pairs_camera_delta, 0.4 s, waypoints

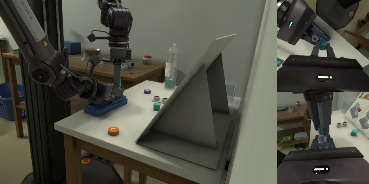R -79 -1 765, 52 8 85, 82 22 -52, 26. L -74 -39 759, -6 95 31, -7 -31 95, 24. Base. Camera 289, 5 -95 -31

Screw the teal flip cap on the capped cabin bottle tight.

R: position x=+0 y=+0 z=+1 rotation rx=+0.0 ry=-0.1 rz=-0.1 grip=-26 | L: position x=+1 y=+0 z=+2 rotation rx=-2.5 ry=+48.8 rz=+15.3 grip=-24 | base forward=+0 left=+0 turn_left=+0.0
